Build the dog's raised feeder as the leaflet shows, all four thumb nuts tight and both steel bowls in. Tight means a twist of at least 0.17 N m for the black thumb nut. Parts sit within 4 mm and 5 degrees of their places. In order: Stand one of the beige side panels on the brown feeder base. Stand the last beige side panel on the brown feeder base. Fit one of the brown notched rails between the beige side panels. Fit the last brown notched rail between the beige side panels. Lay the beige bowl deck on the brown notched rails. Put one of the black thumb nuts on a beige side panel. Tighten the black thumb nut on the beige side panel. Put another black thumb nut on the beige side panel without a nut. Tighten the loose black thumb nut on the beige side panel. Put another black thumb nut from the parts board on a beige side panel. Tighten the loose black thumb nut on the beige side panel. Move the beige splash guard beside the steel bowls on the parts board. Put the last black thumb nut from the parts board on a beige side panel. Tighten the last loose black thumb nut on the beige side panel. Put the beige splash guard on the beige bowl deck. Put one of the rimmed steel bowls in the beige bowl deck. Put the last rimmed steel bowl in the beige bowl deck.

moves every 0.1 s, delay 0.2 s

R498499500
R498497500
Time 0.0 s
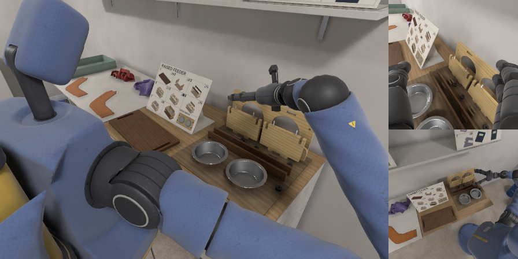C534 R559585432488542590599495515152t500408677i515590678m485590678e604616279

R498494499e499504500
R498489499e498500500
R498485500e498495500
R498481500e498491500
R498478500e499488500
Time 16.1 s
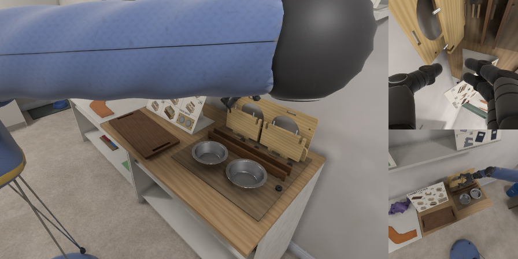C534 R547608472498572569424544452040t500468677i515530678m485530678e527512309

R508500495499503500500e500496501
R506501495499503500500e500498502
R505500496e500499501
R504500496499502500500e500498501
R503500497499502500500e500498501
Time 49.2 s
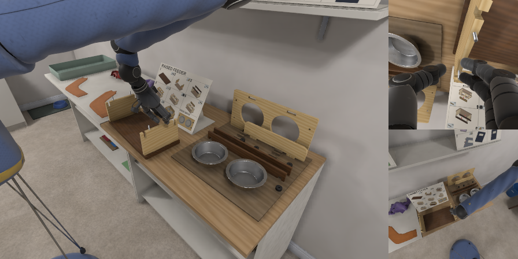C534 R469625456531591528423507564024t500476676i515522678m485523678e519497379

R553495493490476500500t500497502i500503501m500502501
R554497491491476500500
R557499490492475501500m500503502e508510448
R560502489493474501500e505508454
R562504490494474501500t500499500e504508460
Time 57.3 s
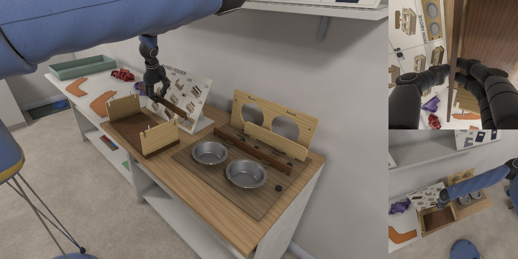C534 R455619502503594533426525437004t500485676i515512677m485511678e515501390

R485517508e493513516
R494518502e498513507
R499512499e501510501
hold
hold
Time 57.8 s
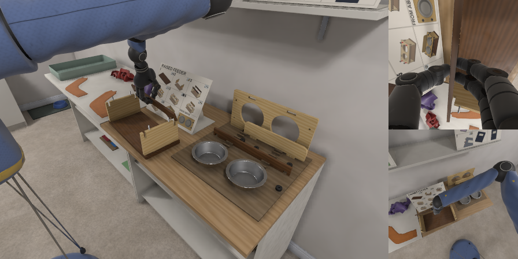C534 R445626508505594534426527438004t500485676i515512677m485511678e509504403

hold
R498498500
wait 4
Rt500522490i500482492m500479490
R499499500
hold
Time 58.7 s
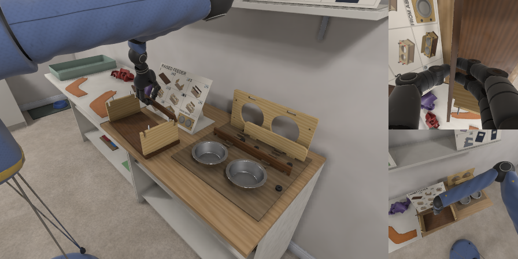C534 R445627508504594535427527438004t500485676i515512677m485511678e509505403

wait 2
R498501499499500500500
R497503499498499500500
R497504499498499499500
R497503499499499499500
R498502499
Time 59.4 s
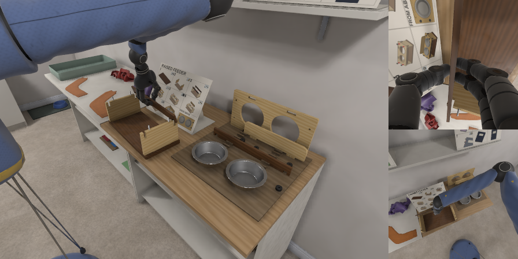C534 R445628508504594533427526437004t500485676i515512677m485511678e509506404

R499502499
R499502499
R498501499
R497500499
R497499499499500500500
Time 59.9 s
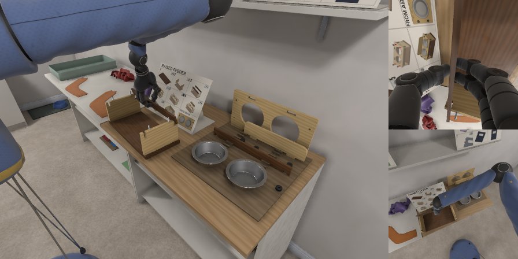C534 R445630507505594533427526436004t500485676i515512677m485511678e508507405

R498499500497500503500
R499498501494500507500
R501498501492500509500
R502498501492500510500
R502499502492500510500
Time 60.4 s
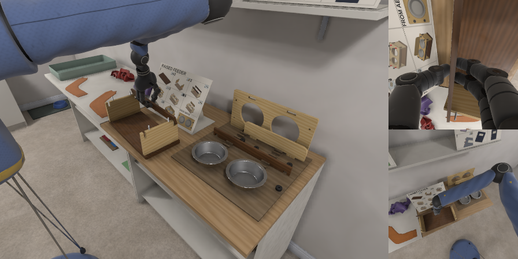C534 R445630507500596528426519435004t500485676i515511677m485511678e508508405

R501500502492500509500
R500500502495500506500
R500501501498500503500
hold
hold
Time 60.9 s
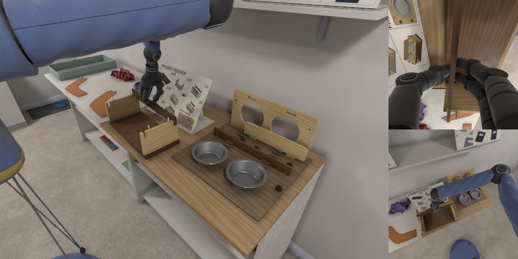C534 R446631508485598516425499434004t500485676i515511677m485511678e509510405

hold
R499500500499500500500
R499502501498500500500
R499502501e496500506
R498502500
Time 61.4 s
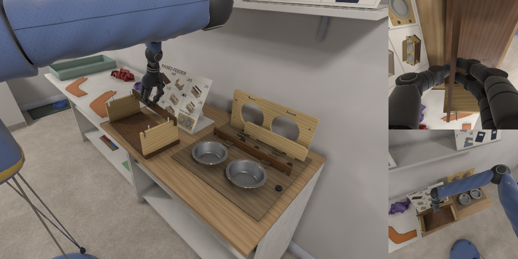C534 R446632508483598514425497434004t500485676i515511677m485511678e509511405

R499501499
R499501499
R499501500
R498501500
hold
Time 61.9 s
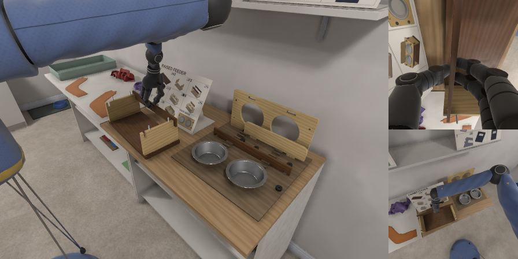C534 R446633508484598513425496434004t500485676i515511677m485511678e508511406

R499499500
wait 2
R499500499
R499501499
R498501500
R498501500
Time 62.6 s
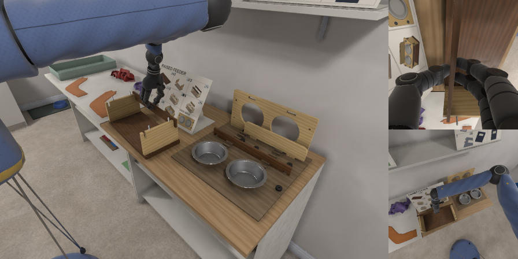C534 R446635508484598513425496434004t500485676i515511677m485511678e508512406

R498502500
R499502499t500521490m500479489
R499501499
R499501499
R499502500
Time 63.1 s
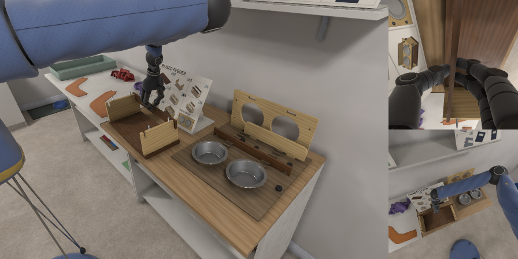C534 R446636508484598513425496434004t500485676i515511677m485511677e508513407

R499502500t500516493i500487494m500484492
Rt500506498i500495498m500494498
Rt500499500i500501500m500501500
Rt500498500i500502500m500502500
Rt500497500i500503500m500503500
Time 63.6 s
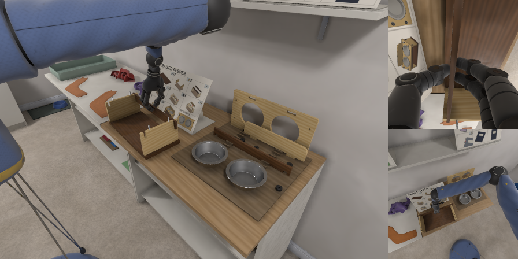C534 R446637508484598514425497434005t500484676i515512678m485512678e508514407

Rt500496500i500504500m500504500
Rt500489500i500512500m500513500
Rt500492500m500511500
Ri500508500
hold
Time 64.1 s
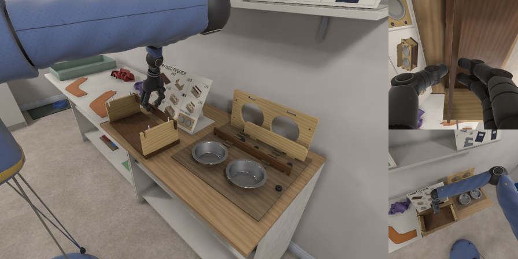C534 R446638508484598513425496434022t500476677i515520678m485520678e508514407

hold
hold
R500485498500500501500
R505472495
R520467488501500502500t500503499i500498499m500498499e512483476
R533473481502499503500t500501500i500501500m500501500
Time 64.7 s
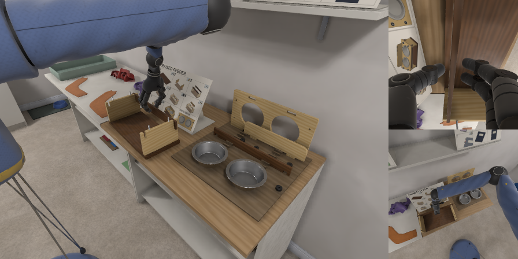C534 R446636508483598513425496434030t500473676i515526678m485526678e508513406

R547481475503499504500t500503499i500498499m500498499
R554489472503499505500t500506498i500495499m500495499
R557495470502499505500t500509497i500493498m500493498e521504448
R557497471502498505500t500507498m500494499e518503450
R556499472503499504500t500494502i500503501m500503501e516506451
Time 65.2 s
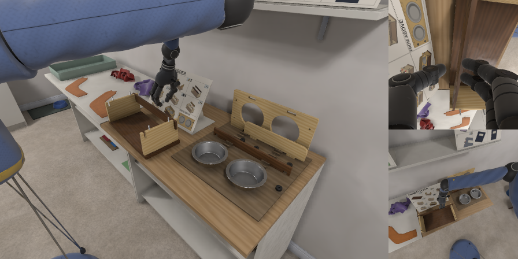C534 R466624498478596517426495433025t500477675i515524677m485524677e519508384

R556501471504499504500i500505502m500505502e514507451
R556503469504499503500e510507457
R557503470503500503500e509508459
R556504471503500503500e507508464
R556506471504500503500e505508467
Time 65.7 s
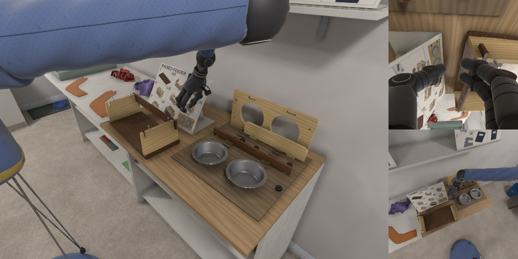C534 R496624482470593522428493431026t500475676i515523678m485523678e527510358

R556506471504500503500
R556506470504500502500
R556506470504500502500
R555507470505500502500e501507483
R555507471505500502500
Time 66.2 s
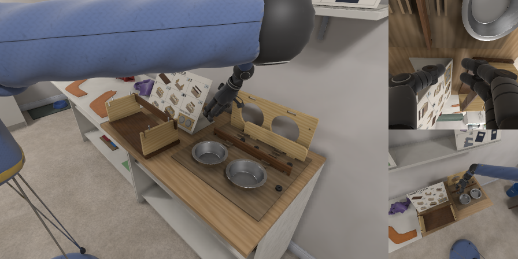C534 R527628467464589528429494430028t500474676i515524678m485524678e529514340

R556506471505500501500
R556506470505501501500
R553507472506501501500
R539520480505501500500
R522533491503501500500
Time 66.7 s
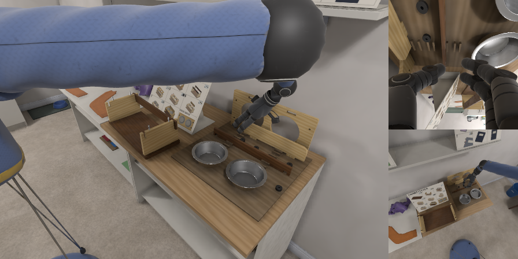C534 R557632452460584536429497430028t500474676i515524678m485524678e529517332

R505533500
R496525504
R494512503
R496503501
hold
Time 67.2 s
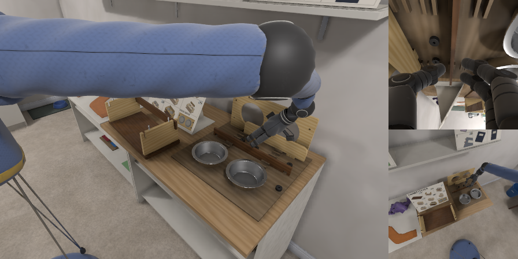C534 R569646447459582541428499430028t500474676i515524678m485524678e530526335

hold
hold
hold
hold
hold
R498497500
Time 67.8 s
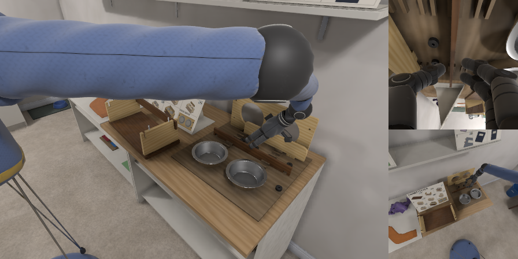C534 R568647448460582541428500430028t500474676i515524678m485524678e530527335

hold
hold
hold
R497508502
R495518505
R493524506501500499500e500515513
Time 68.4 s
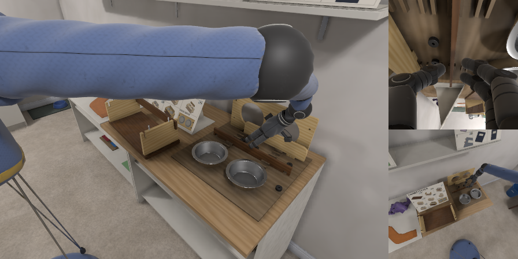C534 R568647448460582541428500430028t500474676i515524678m485524678e530527335

R494524506
R494520505
R494516504
R497507502
hold
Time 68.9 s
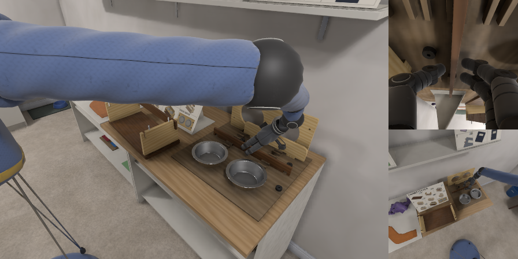C534 R565660451460582541428501430028t500474676i515524678m485524678e529532340

R499498499
Rt500504500i500497500m500496500
Ri500496500m500495500
R498498500t500504500
Rt500504500i500496500m500495500
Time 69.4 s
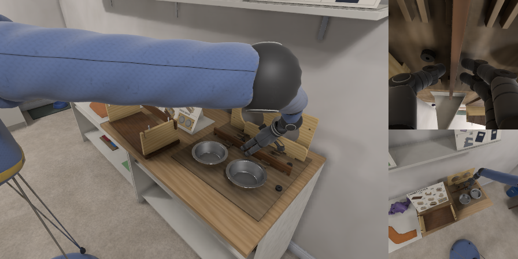C534 R565661451461582542428501430025t500476676i515523678m485523678e529534340

Rt500504500i500496500m500495500
Rt500504500i500496500m500495500
Rt500504500i500496500m500495500
Rt500504500i500496500m500495500
Rt500504500i500496500m500495500
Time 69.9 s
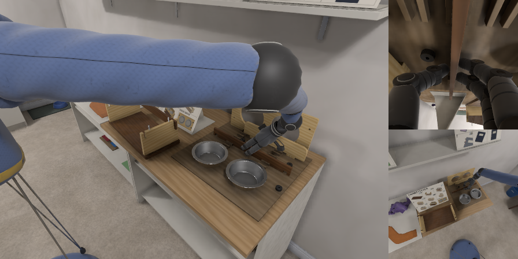C534 R565661451461582542428501430012t500482676i515517678m485515678e529534340

Rt500499500i500496500m500500499
Rt500499500i500499500m500501499
Rt500509496i500494498m500492497
Rt500519492i500488495m500485495
Rt500525488i500482492m500480492
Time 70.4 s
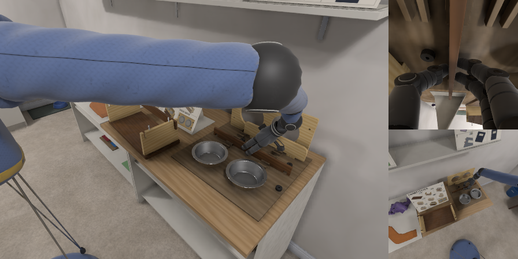C534 R565661451461582542428501430009t500483677i515514678m485514678e529534340

hold
R499497500m500480491
R498491500
R497483500
R497472499
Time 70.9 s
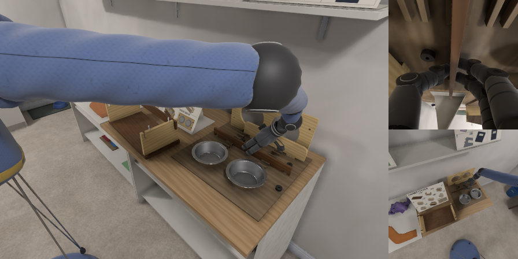C534 R565661451461582542428501430004t500486676i515512678m485512678e529534340

R498464500500500501500
R499464500
R498471500
R498484499
R499493500500500500500
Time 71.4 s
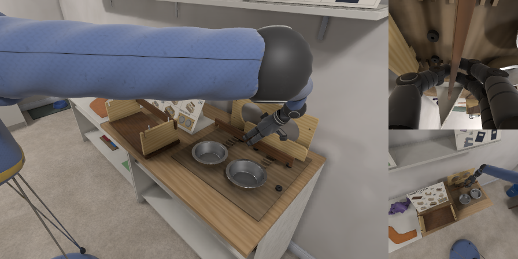C534 R565647451460582542428501431004t500486676i515512678m485512678e530527336

hold
hold
hold
R486490503500500501500
R473481505499500503500
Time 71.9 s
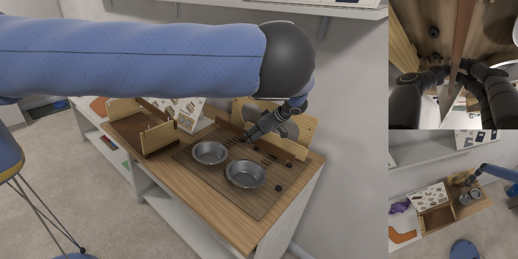C534 R565644451460582542428501431004t500486676i515512678m485512678e530525335

R459474508498500504500
R450472510498501504500e500491490
R444472512498501504500
R441475512498500503500
R440477513499500503500
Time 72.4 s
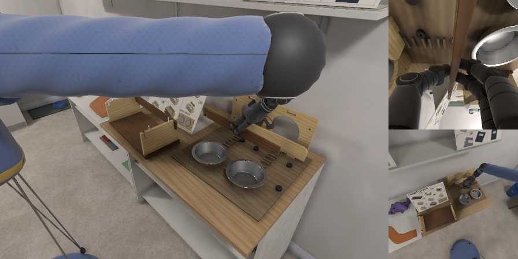C534 R547634455457581540427495432004t500486676i515512678m485512678e530522329

R439479513499500504500
R439480512498500504500e499498502
R438480512498499503500e500496505
R438481513499499503500e500499506
R437482513499500503500e500502507
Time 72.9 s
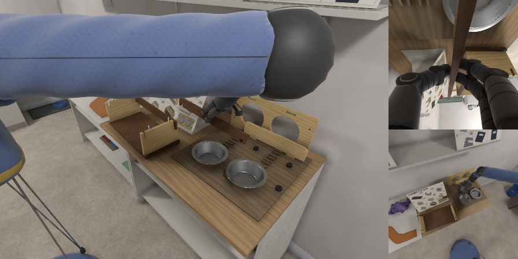C534 R516623462453580538427490432004t500486676i515512678m485512678e529520325

R438484513498500503500e501501512
R438484513498500503500e500499516
R437486513e500500517
R437487513499500502500e500502519
R436489513498500503500e500504524
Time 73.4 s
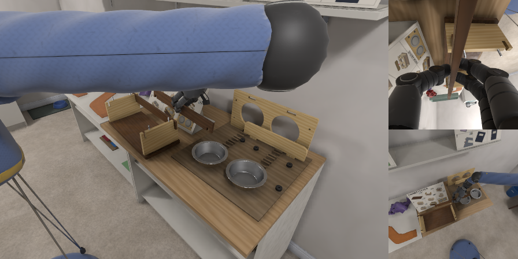C534 R483616469450579536427484433004t500486676i515512678m485512678e530519330

R437491513498500503500e498504528
R437492513498500503500e498504530
R437494513498500503500e497504533
R437498513498500503500e496506536
R437502513497500503500e494507541
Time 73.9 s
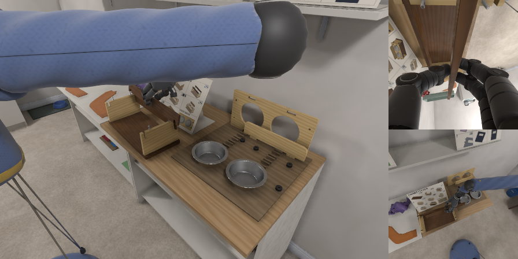C534 R450611476447578533428479434004t500486676i515512678m485512678e529519343

R441511512497500503500e493511541
R448521510497500502500e492517539
R464527506497500502500
R479528504
R491527501499500501500t500522489i500483492m500479490
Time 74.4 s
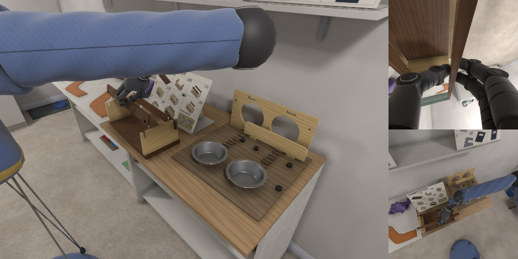C534 R420618482444578528429472435004t500486676i515512678m485512678e526523366

R497522500
R499512499
hold
R499499500
hold
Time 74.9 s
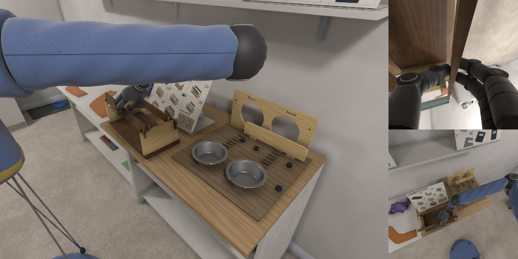C534 R417629483443577527430470436004t500486676i515512678m485512678e524532372

hold
hold
hold
R499500499
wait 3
R498501500500500499500
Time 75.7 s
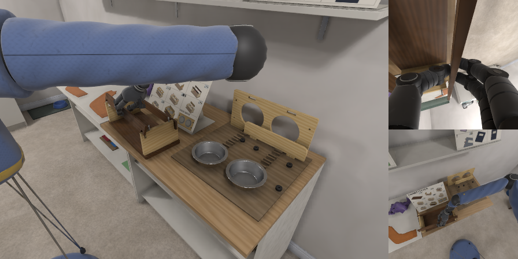C534 R417629483443577527429470436004t500486676i515512678m485512678e524532371

R498504500
R498505500500499498500
R499504501
R499504500
R498505500
R498506500
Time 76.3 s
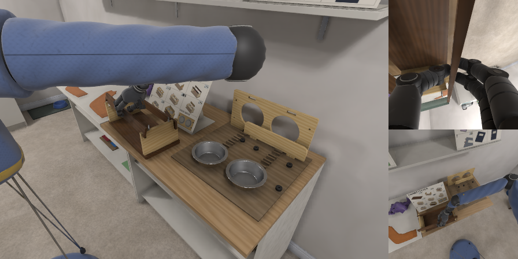C534 R417631483444578527430472435004t500486676i515513678m485511677e523533372

R498507500
R499507500
R499507500500500498500t500523488m500482492e500499501
R498506500503500496500
R497506499505500493500
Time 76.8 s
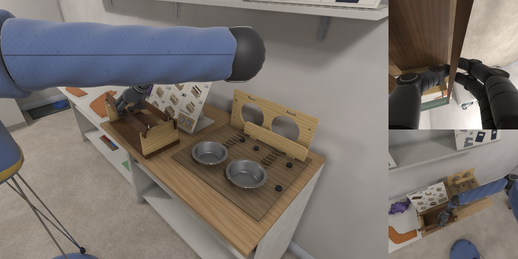C534 R417631483443578527430472435004t500486676i515513677m485511677e523533372

R496505498507500490500
R495505497508500488500
R495505497508500488500
R496504498508500490500
R497502498505500494500
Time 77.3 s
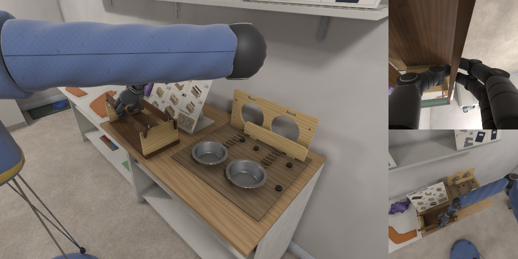C534 R417632483453581535427487433004t500486675i515514677m485512677e524531372

R498500498502500497500
R498499499
R498499500
hold
hold
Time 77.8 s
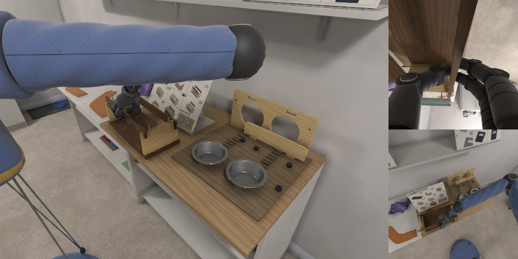C534 R417634483461582541427499432004t500486675i515513677m485512677e523532373

hold
R499501499501500499500t500522489m500479491
R499503499502500498500
R498503499
R498502500
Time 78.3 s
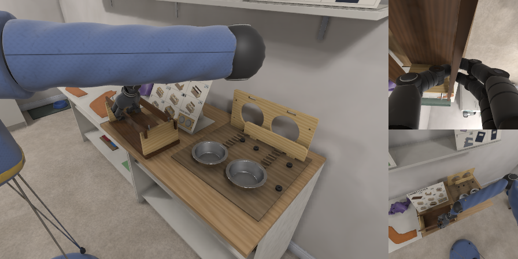C534 R417635483462582542427500432004t500486675i515513677m485512677e523532373

R498502500
R499502500
R499501499
R499501499
hold
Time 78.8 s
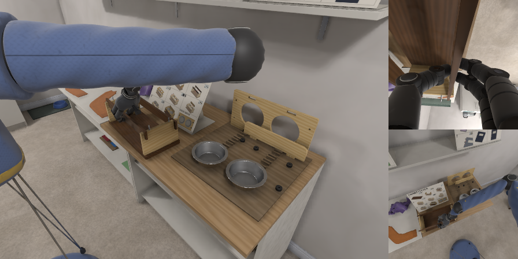C534 R417637483462582543427501432004t500486675i515513677m485512678e523534373

R498500500
hold
hold
R499500500500500499500e499498501
R499502500499500499500e498497504
R498502500
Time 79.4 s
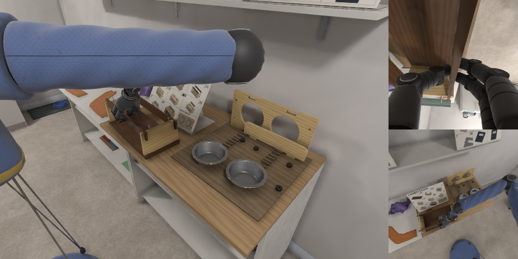C534 R417637483462582543427501432004t500486675i515513677m485512678e523534373

R498503500
R499503499
R499503499
R499503500
R498502500t500517493i500487495m500484493
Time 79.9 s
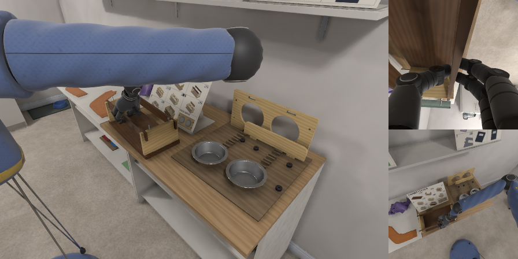C534 R417639483463583542427501432004t500486675i515513677m485512678e523534374

R499501500t500506498i500495499m500494498
Rt500499500i500501500m500501500
Rt500498500i500502500m500502500
Rt500497500i500503500m500503500
Rt500496500i500504500m500504500
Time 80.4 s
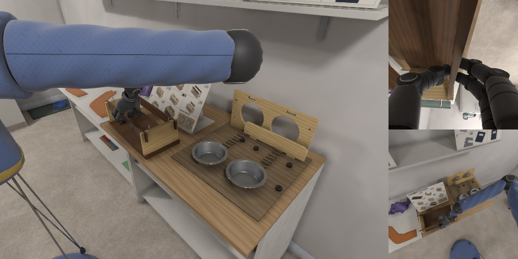C534 R417640483463583542427501432006t500485676i515514678m485513678e523535374

Rt500489500i500510500m500512500
Rt500491500m500510500
hold
hold
hold
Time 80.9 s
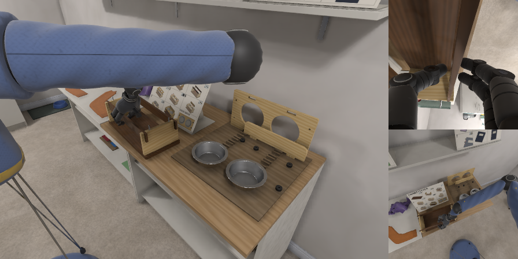C534 R417641483463583542427501432025t500475676i515523678m485523678e523535374

hold
Rt500496502i500503501m500504501
Rt500481506i500519505m500519505
Rt500462506i500542505m500542505
Rt500449501i500550501m500550501
Rt500454495i500546495m500546495
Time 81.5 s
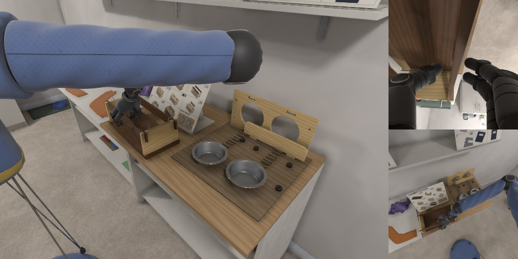C534 R417641483463583542427501432051t500463680i515536681m485536681e523535374

Rt500473495
Rt500486496i500514496m500514496
Rt500493498
hold
R500492498t500508500i500492500m500492500
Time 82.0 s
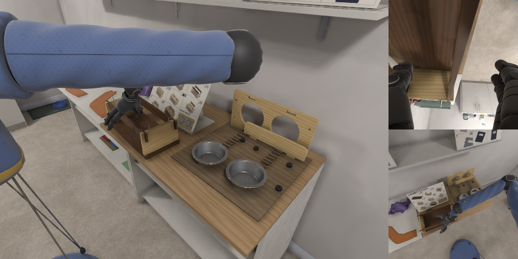C534 R417641483463583542427501432152t500410677i515589678m485589678e523535374

R503480495t500513500i500488500m500488500
R511469492503503500500i500489500m500489500
R522463490506508501500t500509499i500489499m500490499e512487456
R535464489510513501500t500507500i500489500m500489500e513493439
R546470490512516501500t500507500i500489500m500489500e513502427
